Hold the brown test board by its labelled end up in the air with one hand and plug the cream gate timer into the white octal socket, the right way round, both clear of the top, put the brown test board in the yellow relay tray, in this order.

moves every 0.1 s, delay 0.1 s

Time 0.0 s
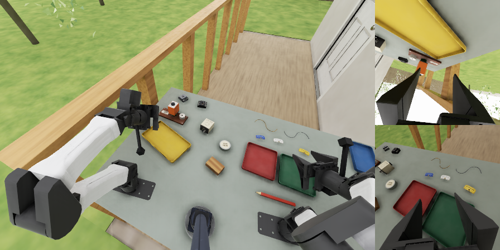C550 R614627323490563577598495517075 L461629363520567571402509519075

hold
L503500501499504502500
L508499503497510506500
L515499507494518511500
L521497511493526516500
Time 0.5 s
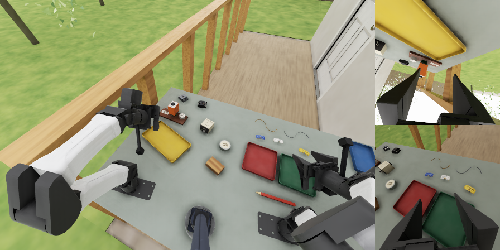C550 R613627323490563577598495517075 L462630363521569570403507523075

L526497514492532519500
L528499515491535520500
L529501515491536521500
L528503516492536521500
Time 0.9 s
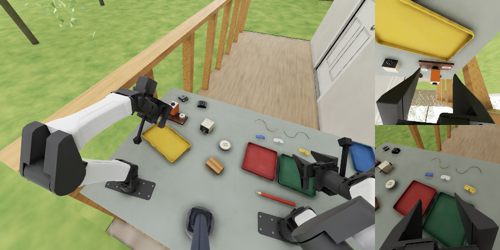C550 R614627323490563577598495517075 L471630369527580553418490557075

L529504516492537521500
L530505515492537521500
L531505515493538520500
L531505515494538519500
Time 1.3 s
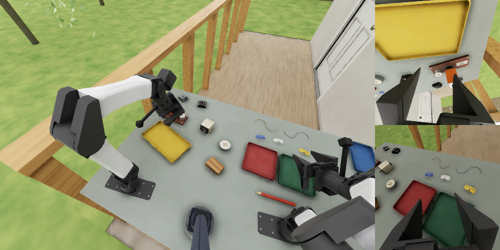C550 R613627323490563577598495517075 L481631374525590535453480586075

L530507516494538519500
L531508518494537519500
L530512521494537520500
L529517525494537520500
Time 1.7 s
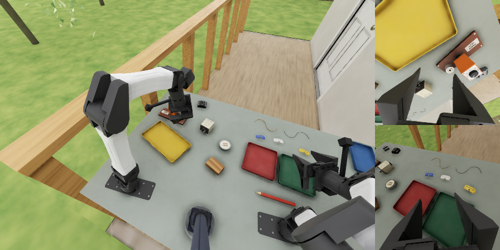C550 R613627323490563577598495517075 L491633380517597520498480598075

L525522526494534519500
L520523524494530517500
L513520519495523514500
L508515514496516510500
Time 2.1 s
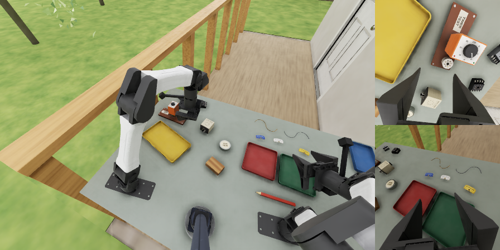C550 R614627323490563577598495517075 L498639387504599511534488593075

L505509509497509506500
L503505504
L502503502
L501503501500502502500
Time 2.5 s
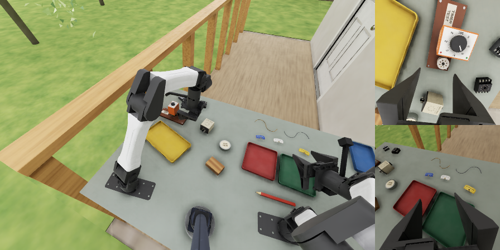C550 R613627323490563577598495517075 L500642391498600508547494588075

hold
hold
L498510500498501501500
L497518501
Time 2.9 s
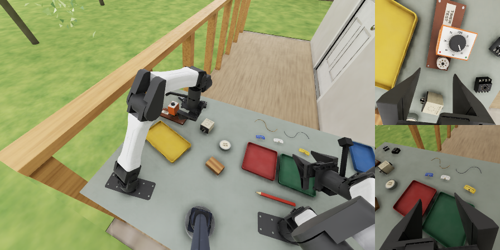C550 R613627323490563577598495517075 L500642391497600508548494588075

L497524501497501501500
L496528501
L495529501
L496528500
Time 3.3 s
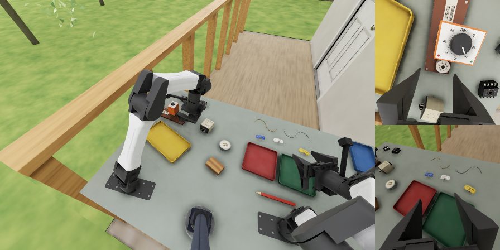C550 R613627323490563577598495517075 L500648392497600507549496587075

L497524500
L498519500
L498514499
hold
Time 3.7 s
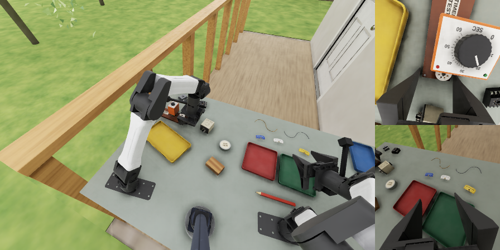C550 R614627323490563577598495517075 L500654392497600507548496587075

hold
hold
L498508499498500500475
hold
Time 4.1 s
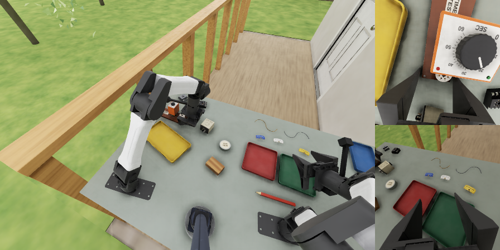C550 R613627323490563577598495517075 L500655392497600507548496587071

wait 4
L499494501500500500500
L499480504502500500500
L498467505503498500500
L499456506505495499500
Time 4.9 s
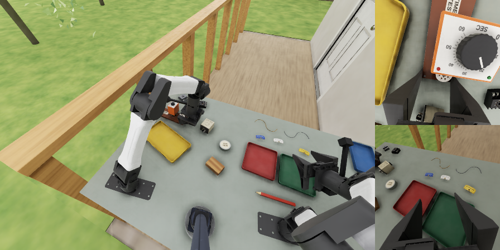C550 R614627323490563577598495517075 L499653391496600505548497588064

L503451503507489497500
R499500501500499500500 L506450497508481495500
R493501504503494498500 L508455492508471492500
R487502509506489495500 L510461488508464490500
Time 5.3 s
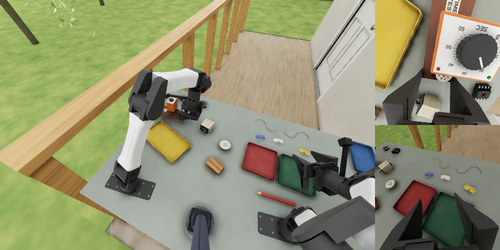C550 R613627323489563577598495518075 L500643390498600507535494594064

R478501515510481490500 L512468488507460488500
R471501518513475487500 L513472489506458487500
R468500518516472484500 L512474491504457486500
R467499517517472483500 L511474493503456486500
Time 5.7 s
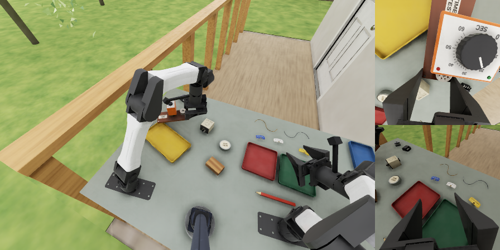C550 R607627328480556580591480537075 L504637386506599512488489599064

R467499515518472482500 L513475492501456485500
R467498514519473482500 L514477491500456485500
R467498512520474482500 L513481489497457486500
R467497510521475482500 L511484488495457487500
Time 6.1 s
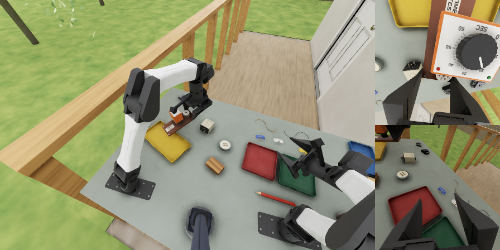C550 R597626334465545582569453555075 L509633382514598515440497580064

R468497509522475482500 L512486487493457487500
R468497509523476481500 L513486487492457487500
R468497508524477481500 L515485488490458487500
R468497506524478482500 L516484489489458487500
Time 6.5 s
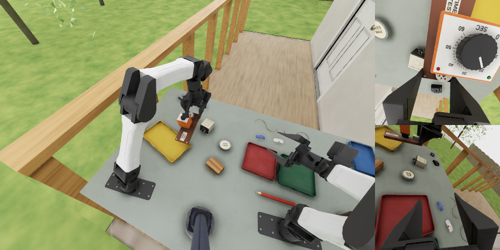C550 R587624337452534581539426554075 L514631378520597515409512540064

R469498505525479482500 L518483490488458487500
R468498505525480482472 L519482489487458488500
R467498505527480482500 L521480486485459488500
R467497504527481483500 L521480483483460489500
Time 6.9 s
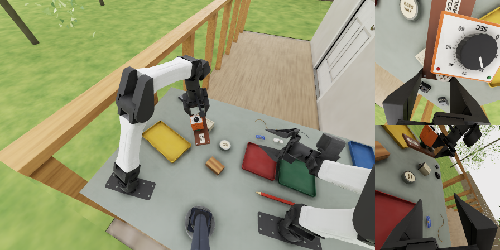C550 R578623340441524577513409538073 L519629376523596513403524497064

R469496507528483484500 L520480484482461489500
R471494509527486485500 L520481486482462490500
R473495510522489489500 L518481489483466490500
R477495511515492492500 L516482490486471491500
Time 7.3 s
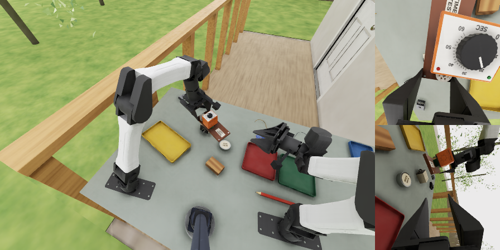C550 R568621342430513571489401508047 L525626373527596507418527449064

R482497511509495496500 L513483492489480492500
R487497509 L511484493492487493500
L508485493496493494500
hold
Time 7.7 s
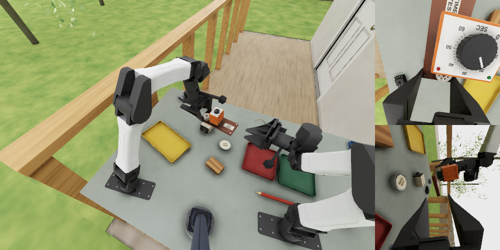C550 R561621345426509567483402495047 L528625372529596503438521424064

hold
hold
R493502503501501500500
R486504503501502500500
R476504509502503500500
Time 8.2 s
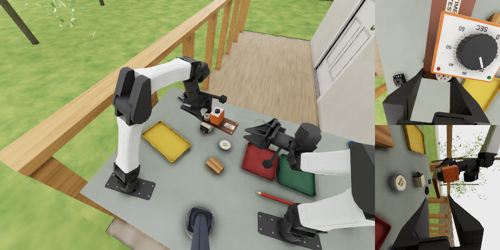C550 R560621346426509567483402494047 L528625372529596503439520423064

R470504515503503500479
R465504521
R463503524501501501500
R466500525
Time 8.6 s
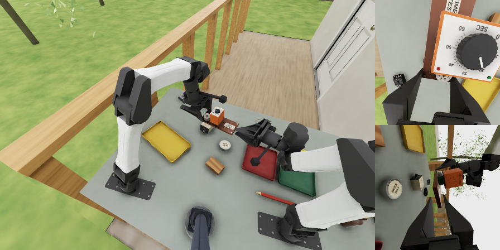C550 R551622350428508569482402492026 L528625372529596503439520423064

R471499523
R478499518
R484500513
R490499508
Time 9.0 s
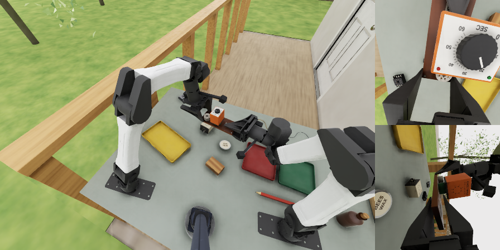C550 R542623357429507570482402492026 L528625372529596503439520423064

R495499505
hold
R498499503500500501474
R498498503
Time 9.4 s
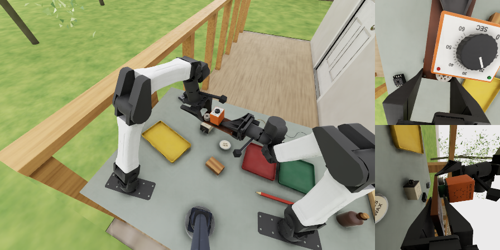C550 R540623358429507570482402492026 L528625372529596503439520423064

hold
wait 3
R498487504505499502500 L503491496499500497500
R497479505508499503500 L500496496499500499512
R497478505509499503500 L500497496499500500500
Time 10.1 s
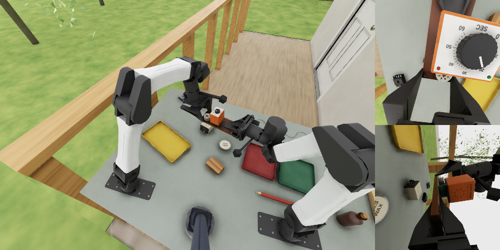C550 R540623358428507570483402492010 L528625372529596503439520423064

R497478505 L500497496
hold
L500495498500500499500
L499486500501500499500
L497476502502501499500
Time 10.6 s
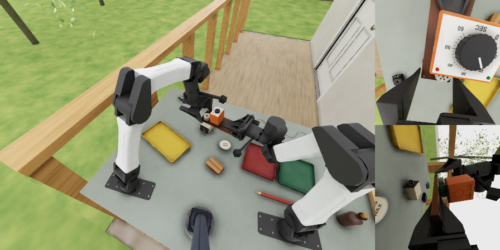C550 R540623359428507570483402492010 L527625372528596502439520423075

L495469504503503500500
R499479503 L494469505503507502500
R504479493506496503500 L494480503505517505500
R511479479502491504500 L496495502507527508500
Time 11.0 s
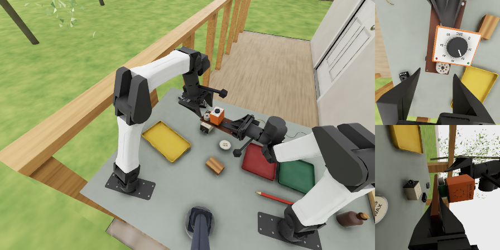C550 R540623359428507570483402492010 L526618372528596503437521425075

R518478460499485506500 L498512504509535510500
R524476448497481507500 L502523507510540510500
R522476446498481507500 L509529509511543509500
R518478453499483506500 L514530510511543507500
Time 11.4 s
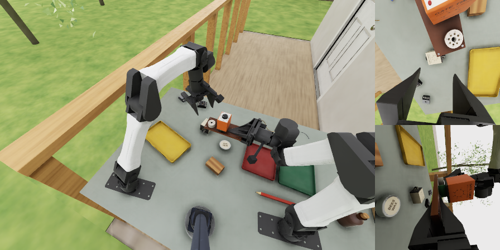C550 R546620346418507557489401497010 L526619374520598505410521461075

R513483465500487505500 L512530509509543508500
R509487476500491503500 L509530508508544508500
L508532508507544509500
R503491493 L508532508507543509500
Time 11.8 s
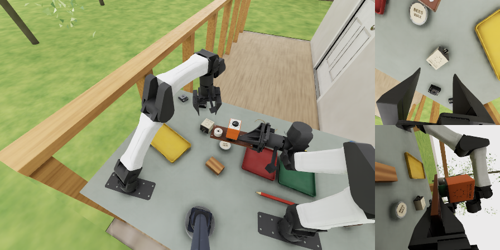C550 R550617335411505545495400499010 L530629377516598507402515512075

L510529508507538508500
L511525508506532507500
L509519506504523505500
L505515504502516504500
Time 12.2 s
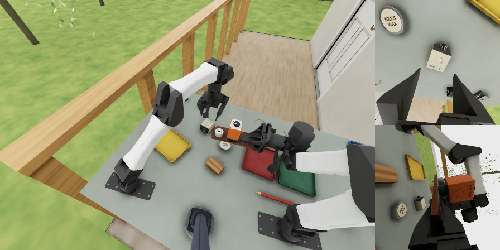C550 R550616334410505544495400500010 L534637380512599510415505552075

L501510500501509503500
L500506499
hold
hold
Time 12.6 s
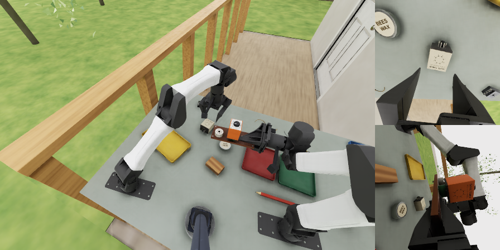C550 R550616334410505544495400500010 L535639381512599511420503560075

L500508497500503500500
L501513496500504499500
L501519496501504498500
L502520498502504497500
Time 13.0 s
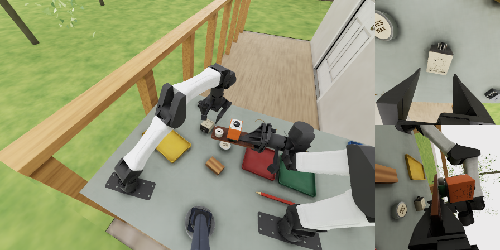C550 R550616334410505544495400500010 L534644380511599509422503562075

L502522499502503498500
L501522499501502499491
L501516498
L501509499
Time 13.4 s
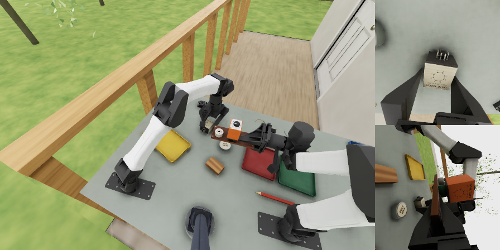C550 R550616334410505544495400500010 L534653380511599509423502564066

hold
hold
L502501500501501499470
hold
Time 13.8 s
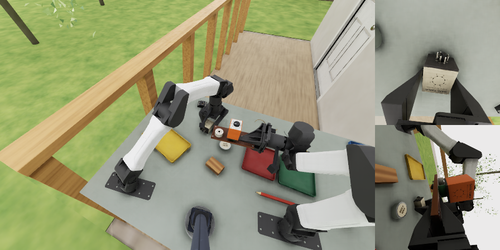C550 R550616334410505544495400500010 L534654380512599509423503564055

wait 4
L501491499500501499500
L501482499500501498500
L504472500501502494500
L509463502502502487500
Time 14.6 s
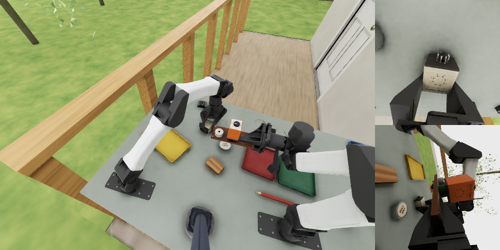C550 R550616334410505544495400500010 L533654379511599509423503564050

L517453501503504475500
L520446498504506465500
L521442492504507458500
L520441487504507456500
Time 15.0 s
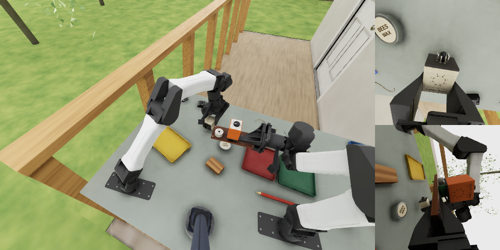C550 R550616334410505544495400500010 L538643379532594509428519567050

L517440483505509456500
L514438482507510457500
L509435482511512458500
L504432482516513459500
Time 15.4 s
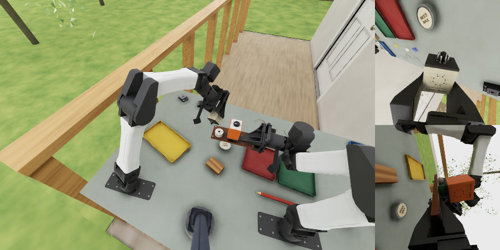C550 R550616334410505544495400500010 L544627376569572508447544573050

L499433480520514461500
L495435476524515463500
L491441469526517465500
L487448461527518467500
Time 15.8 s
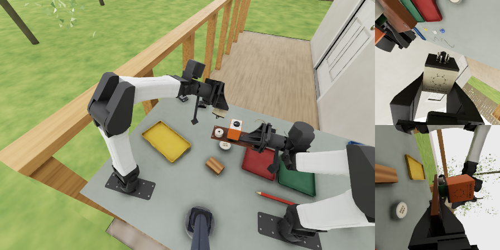C550 R550616334410505544495400500010 L545606369596528504483545588050

L483457450526520470500
L481466441526522473500
L478477441523521478500
L477486446520518483500
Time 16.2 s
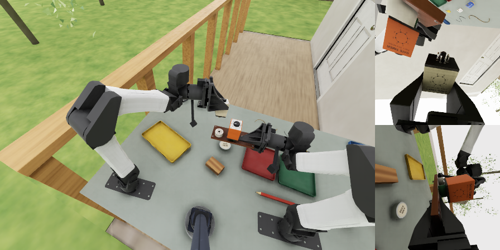C550 R550616334410505544495400500010 L541592355599495486515518597050

L480492455515514488500
L484495465512511492500
L488495476508507494500
L492495484506505496500
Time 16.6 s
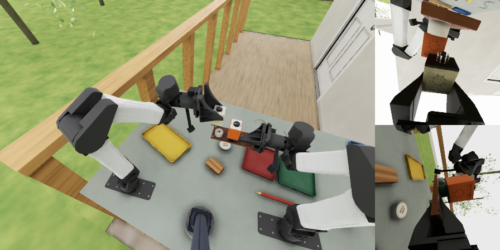C550 R550616334410505544495400500010 L534590340593485467533498594050

L495495490
hold
hold
hold
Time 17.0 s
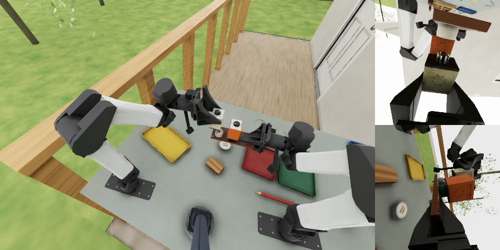C550 R550616334410505544495400500010 L533591337592485463536494593050

L503500496501500499500
L507506497501499500500
L510508496
L511507496501498499500
L510505496502499498500
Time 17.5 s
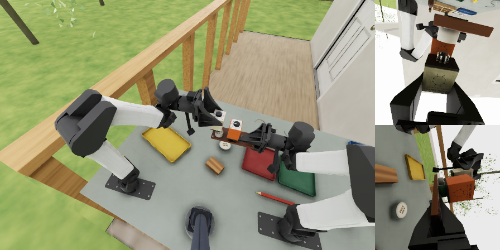C550 R550616334410505544495400500010 L534592336592485463536494593050

L507505497502499497500
hold
L503502500
hold
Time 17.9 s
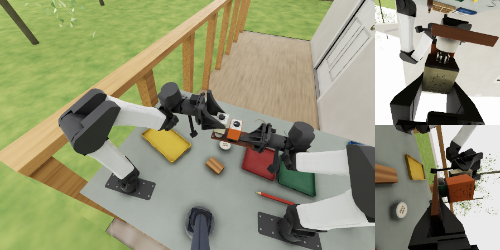C550 R550616334410505544495400500010 L537594335592484463536492593050

hold
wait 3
L500499501502497498500
L499500502502496498500
L499503502501496498500
